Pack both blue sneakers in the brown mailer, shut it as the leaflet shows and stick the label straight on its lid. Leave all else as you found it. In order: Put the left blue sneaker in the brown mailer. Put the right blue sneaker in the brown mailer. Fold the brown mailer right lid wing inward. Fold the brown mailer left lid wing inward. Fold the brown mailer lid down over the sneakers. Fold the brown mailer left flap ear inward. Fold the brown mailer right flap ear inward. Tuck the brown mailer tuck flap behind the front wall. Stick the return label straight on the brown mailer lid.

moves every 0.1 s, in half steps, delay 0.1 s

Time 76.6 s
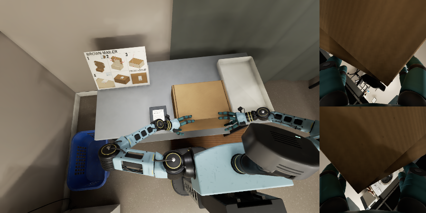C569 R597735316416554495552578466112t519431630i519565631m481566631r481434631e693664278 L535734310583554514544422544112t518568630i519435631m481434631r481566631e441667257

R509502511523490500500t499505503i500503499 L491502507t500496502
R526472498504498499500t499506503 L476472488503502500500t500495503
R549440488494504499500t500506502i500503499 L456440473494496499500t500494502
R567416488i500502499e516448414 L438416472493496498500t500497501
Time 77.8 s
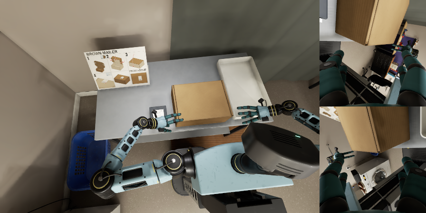C569 R618713319416555498554582480112t518434631i519566631m481566631r481434631e695654256 L515713308582554517548418531112t519566631i519434631m481434631r481566631e443657232

hold
hold
R496468534t500506500i500493500m500494500r500506500 L513486536509486493500t500494500i500506500m500506500r500494500
R490440571t500512500i500487500m500488500r500512500 L523472576518470484500t500488500i500512500m500512500r500488500
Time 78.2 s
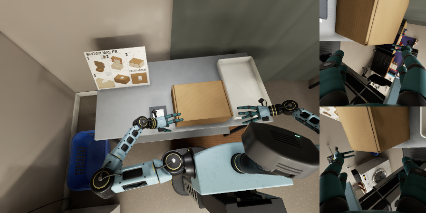C569 R618712319416554498554582480112t518435631i519566631m481565631r481434631e695654256 L515712308582554517548418531112t519565631i519434631m481434631r481566631e443657232

R485430605502500499500t500511500i500488500 L530460606521456478500t500488500i500512500r500488500
R481440619502502496500t500511500i500488500m500490500r500510500 L525456617522448476500t500489500i500511500m500510500r500489500
R477464627505504494500t500511500i500488500m500490500r500510500 L515456617520442477500t500489500i500511500m500510500r500489500
R473484628507506492500t500511500i500488500m500490500r500511500 L505462610516438478500t500489500i500511500m500510500r500489500
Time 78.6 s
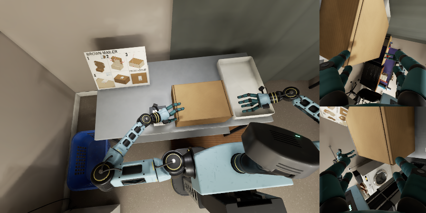C569 R616702337417556498555581480086t518449631i519551631m481553632r481447632e695657268 L519706326581541542530410530086t519550631i519448631m481447632r481552631e441659238

R475498608508504491500t500511500i500488500m500490500r500510500 L498474588509446483500t500489500i500511500m500510500r500489500
R480502584507504492500t500511500i500488500m500490500r500510500 L492486565506456488500t500489500i500511500m500510500r500489500
R486504567505504494500t500511500i500488500m500490500r500510500 L490494549504464492500t500488500i500511500m500510500r500489500
R487504558505504494500t500512500i500488500m500490500r500511500 L491494540502466493500t500488500i500511500m500510500r500489500
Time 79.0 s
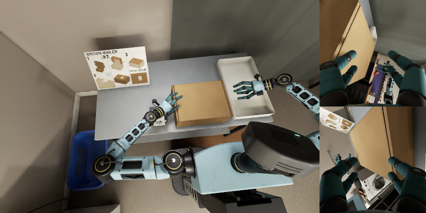C569 R612702355420560501559579482057t518464631i519537631m481541632r481459632e691661285 L519702342569531566512406532059t519536631i519461632m481459632r481539631e440660244

R486506567505504494500t500512500i500488500m500489500r500511500 L485494542499464496500t500488500i500512500m500511500r500488500
R480508592507506492500t500513499i500488499m500488499r500512499e462506572 L472496549493452501500i500512500m500512500r500488500
R476510615509506488500t500513499i500487499m500487499r500513499 L460506549482444509500t500494499i500508499m500513499r500489499e501508534
R472510631510506487500t500506500i500489500m500487500r500513500 L454522538471442515500i500506499m500507499r500494499
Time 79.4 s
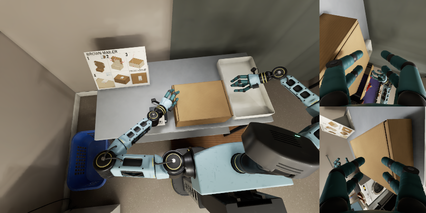C569 R609703368422562504561577483028t518479631i519523631m481528631r481472631e687663295 L515701350552530580502406534033t519523631i519474632m481472632r481526632e440661249

R470510635509506485500t500505500i500496500m500488500r500512500 L452546520468444520500t500499499i500502499r500499499
R469510636510508487500i500496500m500495500r500505500 L451576505467448523500t500495499i500508498m500507498r500493498e507526548
R469510636510508487500m500497499r500502499 L449600494471450525500t500499500i500502500m500502500r500498500e511560540
R470510637512508486500t500507497i500488496m500490496r500510496 L447614488478452524500t500495499i500508498m500509498r500491498e514568537
